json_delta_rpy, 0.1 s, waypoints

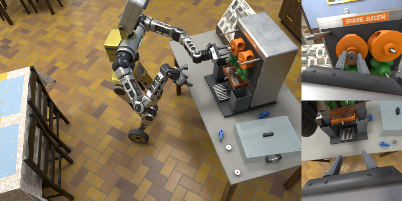R 481 -214 336, 53 36 -76, 56 -83 0, 60. L 691 47 387, 87 48 0, 46 -82 -33, 31. Base. Camera 669 -1230 1538, -25 55 -80, 96 26 -12

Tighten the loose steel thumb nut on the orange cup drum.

{"right": {"position": {"x": -0.4, "y": 0.1, "z": 0.4}}, "left": {"position": {"x": -1.1, "y": 1.0, "z": -1.3}, "rotation": {"roll": 14.2, "pitch": 7.7, "yaw": 1.5}, "grip": 0.00}}
